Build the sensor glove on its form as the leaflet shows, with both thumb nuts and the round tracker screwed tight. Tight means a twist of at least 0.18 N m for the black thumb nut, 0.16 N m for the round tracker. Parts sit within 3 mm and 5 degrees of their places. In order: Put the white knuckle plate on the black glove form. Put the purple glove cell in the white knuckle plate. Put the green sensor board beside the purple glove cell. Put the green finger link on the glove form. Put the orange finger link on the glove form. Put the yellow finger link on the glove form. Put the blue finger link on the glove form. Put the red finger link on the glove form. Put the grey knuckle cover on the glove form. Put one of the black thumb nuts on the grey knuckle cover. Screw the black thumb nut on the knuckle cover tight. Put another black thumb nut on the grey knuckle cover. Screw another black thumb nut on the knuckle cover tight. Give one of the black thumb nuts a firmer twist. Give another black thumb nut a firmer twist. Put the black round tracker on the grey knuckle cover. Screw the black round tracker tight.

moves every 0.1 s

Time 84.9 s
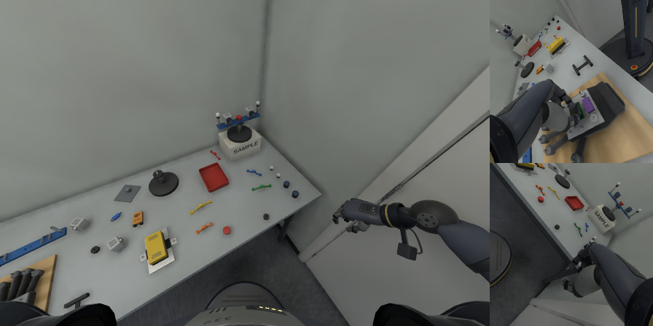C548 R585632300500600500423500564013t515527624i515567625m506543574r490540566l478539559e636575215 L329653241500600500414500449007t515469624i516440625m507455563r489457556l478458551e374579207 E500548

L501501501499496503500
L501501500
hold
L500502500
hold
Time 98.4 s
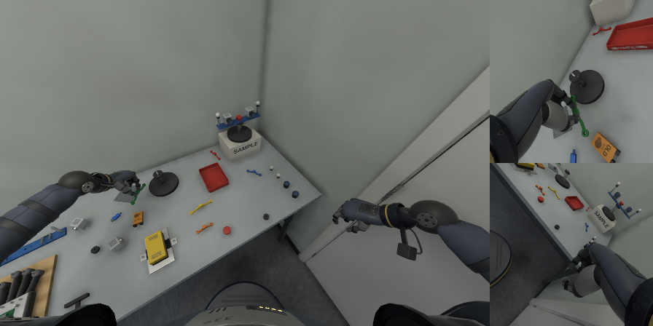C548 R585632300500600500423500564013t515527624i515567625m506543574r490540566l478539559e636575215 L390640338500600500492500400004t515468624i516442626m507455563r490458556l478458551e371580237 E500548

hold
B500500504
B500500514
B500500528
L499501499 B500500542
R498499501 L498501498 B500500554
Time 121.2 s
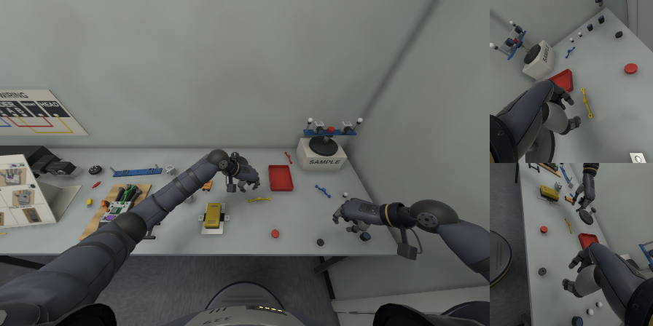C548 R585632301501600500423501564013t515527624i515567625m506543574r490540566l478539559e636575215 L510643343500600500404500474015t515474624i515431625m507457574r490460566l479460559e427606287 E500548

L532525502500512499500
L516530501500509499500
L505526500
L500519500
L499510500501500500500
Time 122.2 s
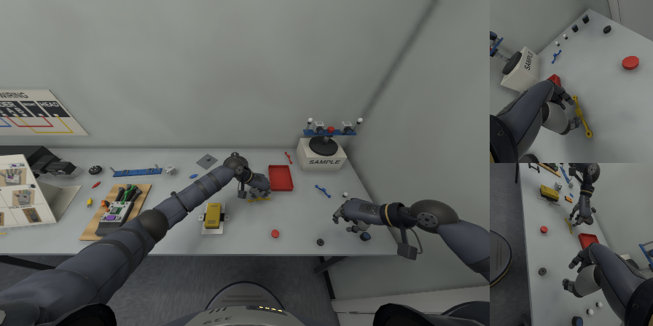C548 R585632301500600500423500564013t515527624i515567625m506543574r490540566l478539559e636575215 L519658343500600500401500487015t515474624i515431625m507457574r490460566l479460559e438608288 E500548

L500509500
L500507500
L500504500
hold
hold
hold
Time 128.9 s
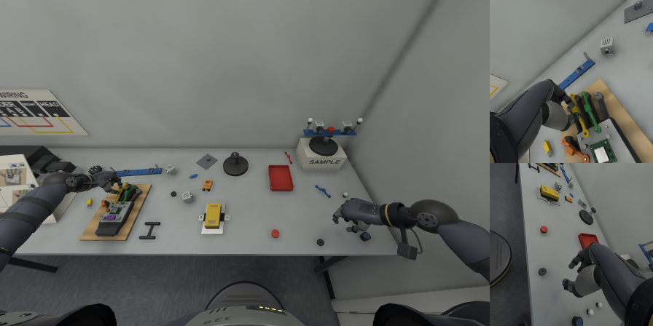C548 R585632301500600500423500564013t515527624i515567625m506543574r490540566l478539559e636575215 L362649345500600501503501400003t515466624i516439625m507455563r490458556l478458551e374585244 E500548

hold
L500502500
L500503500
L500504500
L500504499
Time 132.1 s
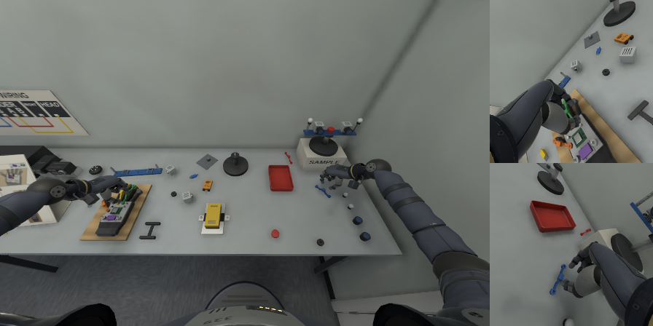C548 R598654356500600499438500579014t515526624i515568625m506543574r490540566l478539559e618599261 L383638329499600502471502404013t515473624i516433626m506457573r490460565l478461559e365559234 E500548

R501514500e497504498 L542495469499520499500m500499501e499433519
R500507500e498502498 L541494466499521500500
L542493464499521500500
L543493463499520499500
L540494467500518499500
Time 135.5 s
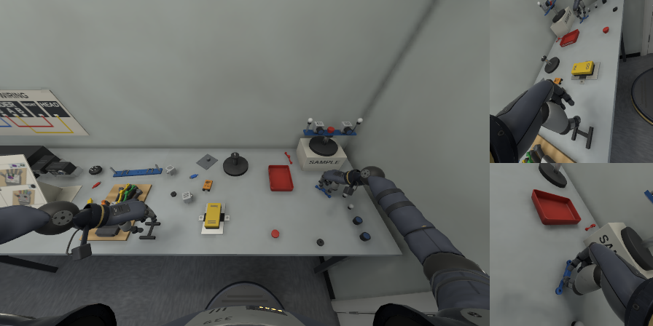C548 R598661356500600500439500579004t515533624i516559625m507543572r490540564l479540558e616602261 L420632299500600500424500435014t515473624i516433626m506456574r490460566l479461559e367528240 E500548

Rt501511497m500500497r500500497l501500498
Rm500500497r500500497l500500498
Rm500500497l500500498
Rm500500497r500500497l500500498
hold
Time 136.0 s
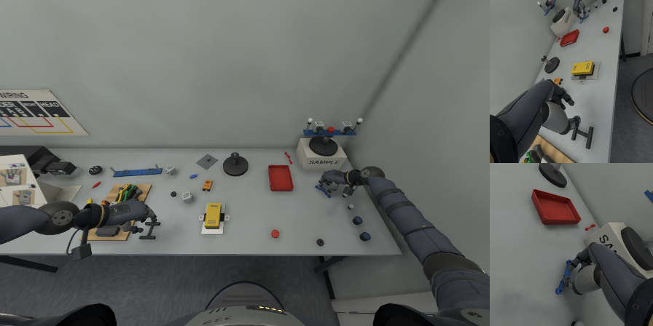C548 R598661356500600500439500579003t515533624i516559625m507544567r490540559l479540554e616602261 L420632299500600500424500435014t515473624i516433626m506456574r490460566l479461559e367528240 E500548

R500498500501501500500m500500497r500501497l500501498
R500486500
R498473499500503500500m500500497l500501498
R490462497500510500500m500501498r499501499
R478458493500517500500
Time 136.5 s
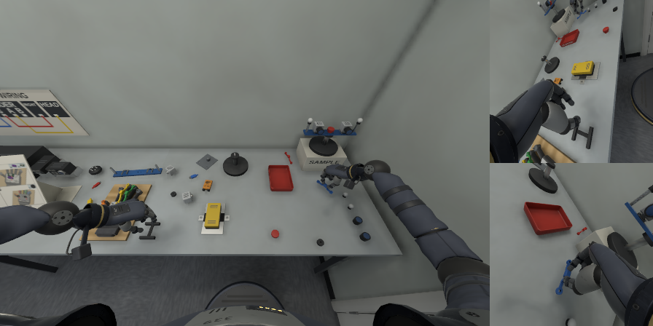C548 R594648355500600501448500585004t515533624i516559625m507544563r490541557l478541551e620599258 L420632299500600500424500435014t515473624i516433626m506456574r490460566l479461559e367528240 E500548

R463468489499521500500
R450482486499525501500r500502499l500501499
R444492485500528501500e476527497
R443497484500530500500e463535502
R443499484500531500500
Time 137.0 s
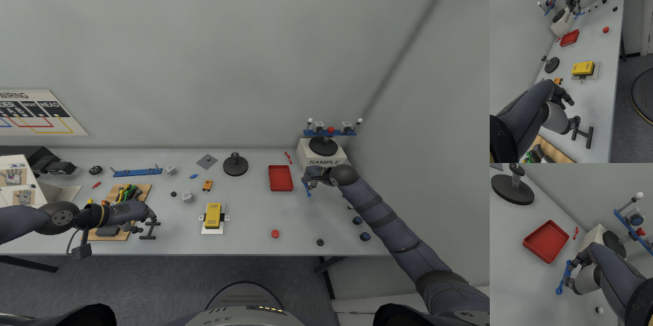C548 R566641346500600500496500600004t515533624i516559625m507545563r490543556l478542550e612608255 L420633299500600500424500435014t515473624i516433626m506456574r490460566l479461559e367528240 E500548

R443499485500531500500
R443499485499530500500
R443499485499530500500
R443499485499528500500
R445500485499524499500
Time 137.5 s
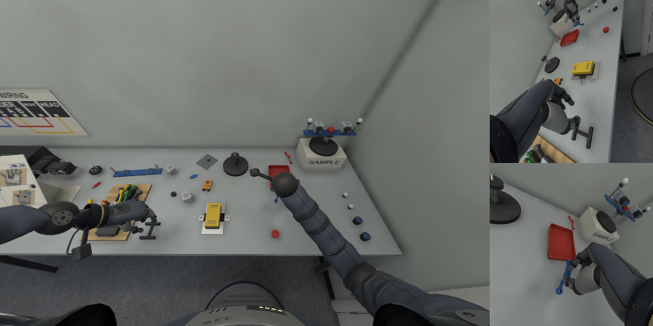C548 R536640338499600501550500587004t515533624i516559625m507545563r490543556l478542550e579623261 L420633299500600500424500435014t515473624i516433626m506456574r490460566l479461559e367528240 E500548

R452500487499519499500e448505511
R461500489500515499500e459501509
R471499492500510500500
R480500494499506500500
R490501497
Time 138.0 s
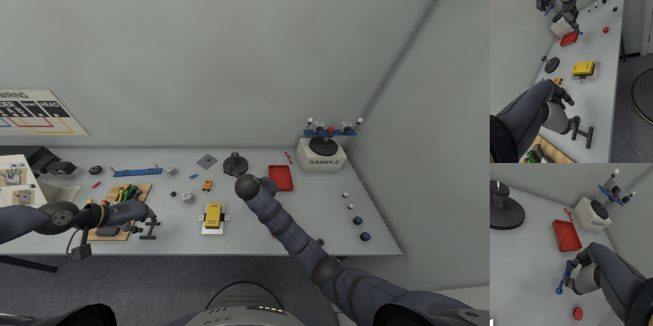C548 R519640333500600500567500574004t515533624i516559625m507545563r490543556l478542550e558624265 L420632299500600500424500435014t515473624i516433626m506456574r490460566l479461559e367528240 E500548

R497500499
hold
hold
Rt502511497i501491497 B500500501
B500500504
B500500511
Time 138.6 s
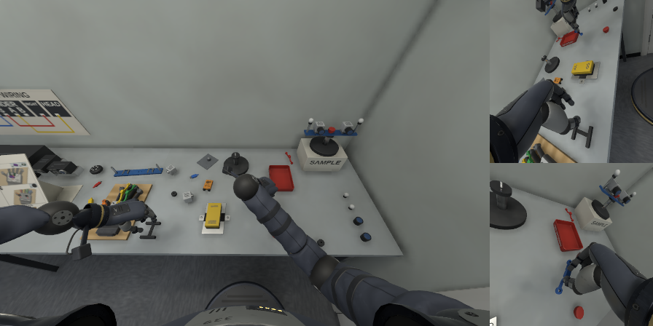C548 R518640333500600500567500574004t515533624i516559625m507545563r490543556l478542550e557624265 L420632299500600500424500435014t515473624i516433626m506456574r490460566l479461559e367528240 E500548

B500500520
R499500499 B500500528
L499500499 B500500535
R499500500 B500500542
B500500548
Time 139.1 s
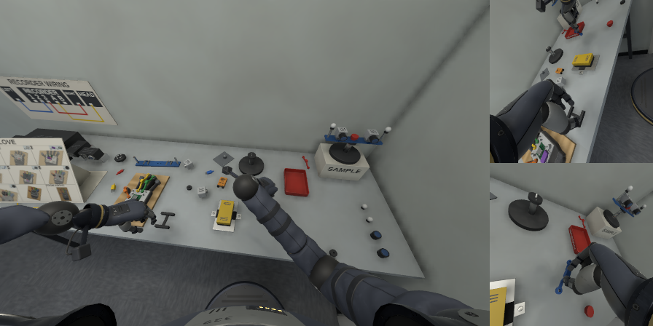C548 R518640333500600500567500574004t515533624i516560625m507545563r490543556l478542550e557624264 L420632299500600500424500435014t515473624i516433626m506456574r490460566l479461559e368528242 E500548

L500500499 B500500554
B500500560
R499499499 B500500566
B500500570
B500500574
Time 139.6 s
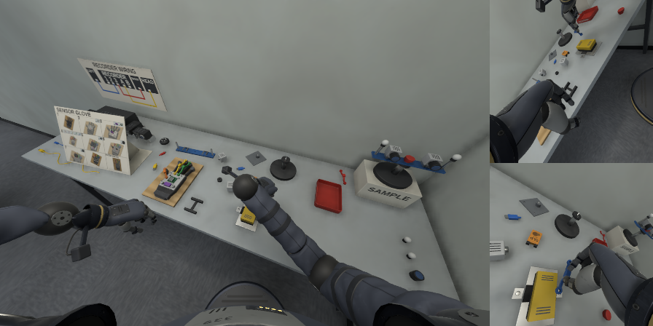C548 R518640333500600500567500574004t515533624i516560625m507545563r490543556l478542550e558624263 L420632299500600500424500435014t515473624i516433626m506456574r490460566l479461559e368528243 E500548

R500500500 B500500577
B500500579
B500500580
B500500581
B500500582
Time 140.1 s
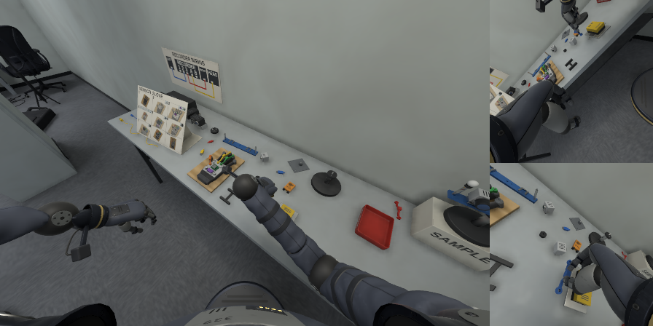C548 R518640333500600500567500574004t515533624i516560625m507545563r490543556l478542550e558624263 L420632299501600500424500435014t515473624i516433626m506456574r490460566l479461559e368528244 E500548

B500500581
B500500579
B500500576
B500500574
B500500570
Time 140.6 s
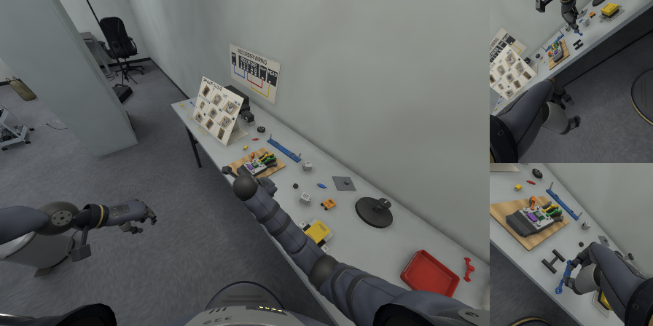C548 R518640333500600500567500574004t515533624i516560625m507545563r490543556l478542550e558624263 L420632299501600500424500435014t515473624i516433626m506456574r490460566l479461559e368528243 E500548

B500500565
B500500560
B500500554
R501500500 B500500548
B500500541
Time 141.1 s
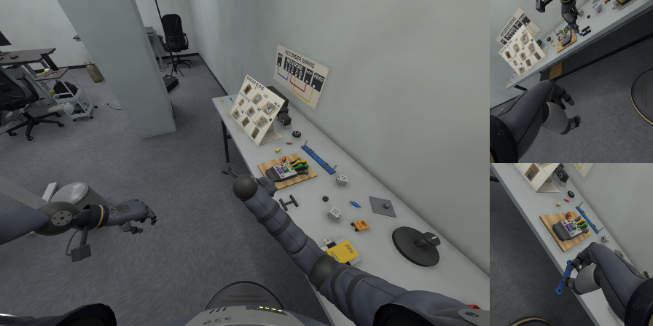C548 R518640333500600500567500574004t515533624i516560625m507545563r490543556l478542550e557624264 L420632299501600500424501435014t515473624i516433626m506456574r490460566l479461559e368528242 E500548

B500500534
R501500500 B500500526
L501500501 B500500519
B500500511
R502500500 B501500504
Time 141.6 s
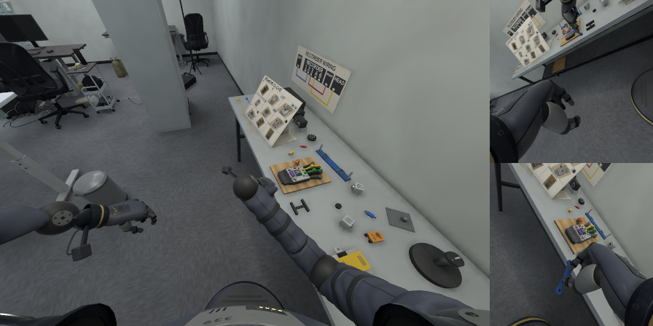C548 R518640333500600500567500574004t515533624i516560625m507545563r490543556l478542550e557624265 L420633299501600500424500435014t515473624i516433626m506456574r490460566l479461559e367529240 E500548

B508500500
B519500499
B531500499
B541500500
B550500500
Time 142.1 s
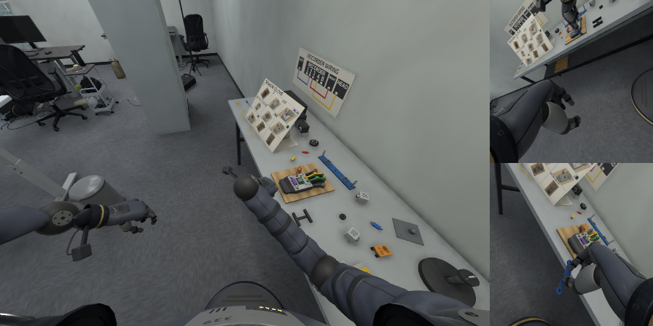C548 R518640333500600500567500574004t515533624i516560625m507545563r490543556l478542550e557624262 L420632299500600500424501435014t515473624i516433626m506456574r490460566l479461559e367528238 E500548

B557500500
B562500500
B564500500
B563500500
B560500500
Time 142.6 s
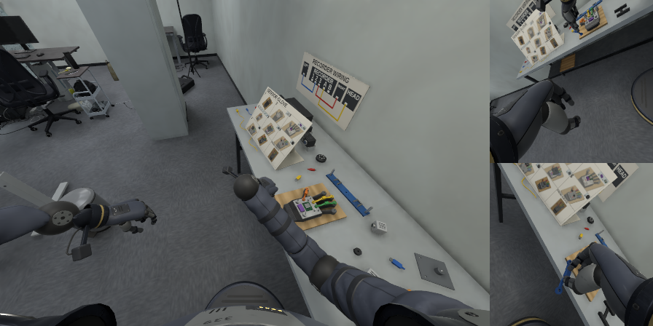C548 R518640333500600500567500574004t515533624i516560625m507545563r490543556l478542550e557624261 L420633299500600500424500435014t515473624i516433626m506456574r490460566l479461559e367528236 E500548

B556500500
B549500500
B540500500
B530500500
B518500500
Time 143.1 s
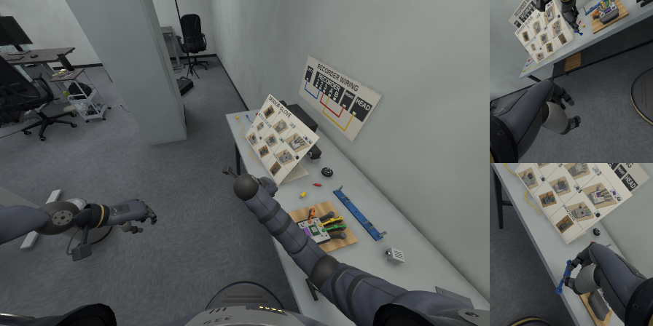C548 R518640332500600500567500574004t515533624i516560625m507545563r490543556l478542550e557624263 L420633299500600500424500435014t515473624i516433626m506456574r490460566l479461559e367528238 E500548

B507500499
B501500494
B499500483
B499500471
L502500503 B500500460
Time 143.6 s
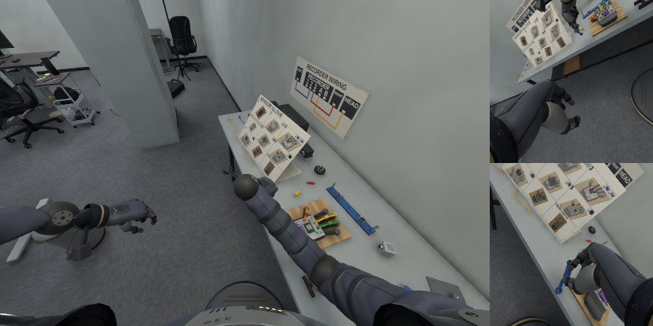C548 R519640333500600500567500574004t515533624i516560625m507545563r490543556l478542550e556624266 L420632299501600500424501435014t515473624i516433626m506456574r490460566l479461559e367529238 E500548

B500500450
R502500500 L501500501500501501500 B500500442
B500500435
R501500499500501500500 B500500430
B500500426
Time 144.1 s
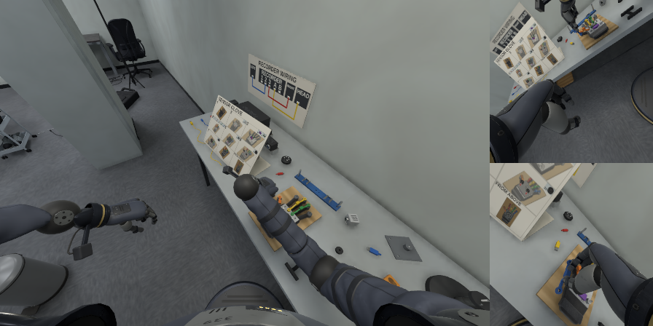C548 R519640333500600500568500574004t515533624i516560625m507545563r490543556l478542550e555624266 L421632300500600500424500435014t515473624i516433626m506456574r490460566l479461559e367528237 E500548

B500500424
B500500424
B500500425
L501499499 B500500428
B500500434
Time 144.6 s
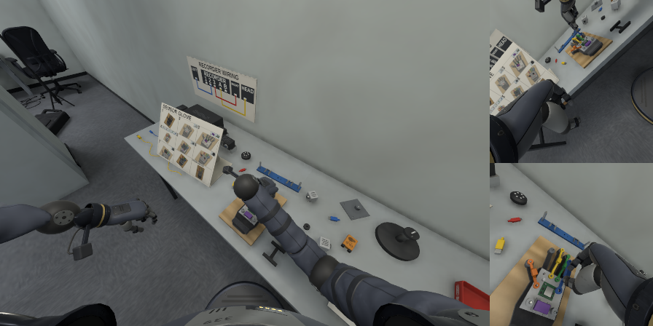C548 R519640333500600500568500573004t515533624i516560625m507545563r490543556l478542550e555624266 L421632299500600500424500435014t515473624i516433626m506456574r490460566l479461559e367528237 E500548

B500500441
B500500449
B500500458
L499500499 B500500468
B500500479
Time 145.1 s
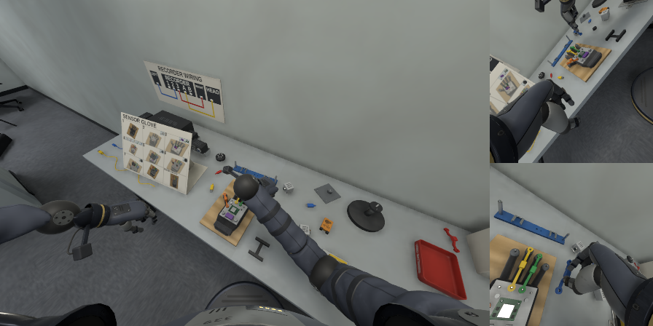C548 R519640333500600500568500574004t515533624i516560625m507545563r490543556l478542550e556624265 L420632299500600500424500436014t515473624i516433626m506456574r490460566l479461559e367528240 E500548

R499499500 B500500491
R498499500 L499500499
hold
hold
hold
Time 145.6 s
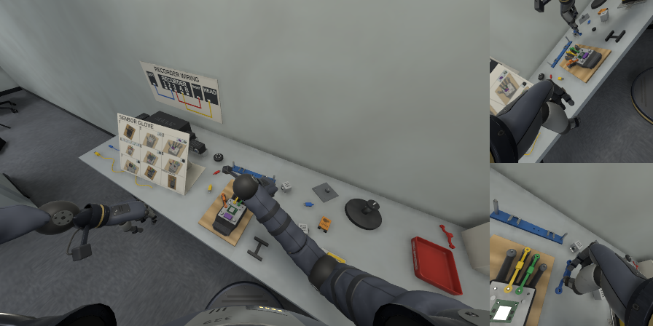C548 R518640333500600500568500573004t515533624i516560625m507545563r490543556l478542550e556624265 L420632299500600500424500435014t515473624i516433626m506456574r490460566l479461559e367528240 E500548

hold
R489502503
R477506506500499500500e488495511
R472512508e493492517
R474517508500499500500e497491517
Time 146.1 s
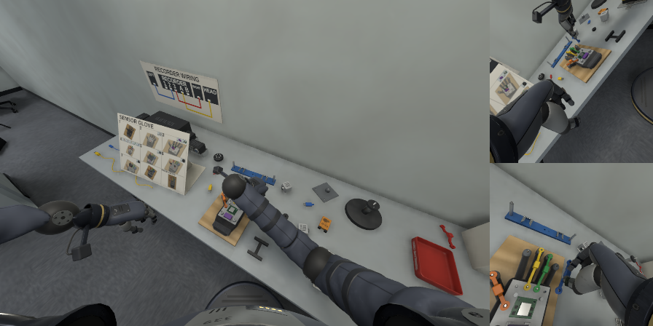C548 R509644336501600500567500574004t515533624i516560625m507545563r490543556l478542550e553622269 L420632299500600500424500435014t515473624i516433626m506456574r490460566l479461559e368528240 E500548

R484519504t500511497e502493513
R495517501e507496507
R501510500500500501500e506499503
hold
R500500500
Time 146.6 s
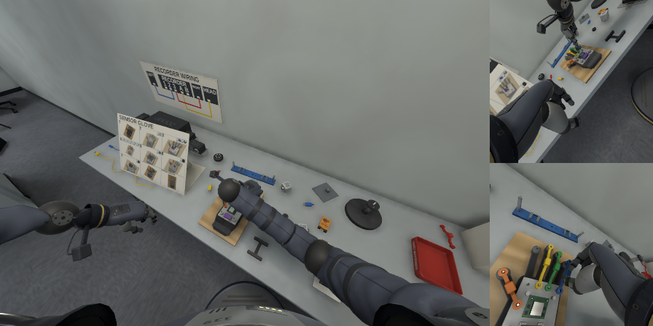C548 R506650336500600500567500574003t515534624i516560625m507545563r490543556l478542550e554620273 L420632299500600500424500435014t515473624i516433626m506456574r490460566l479461559e367528240 E500548

hold
hold
R501501500500502501500
R501501500499504501500
R500501500
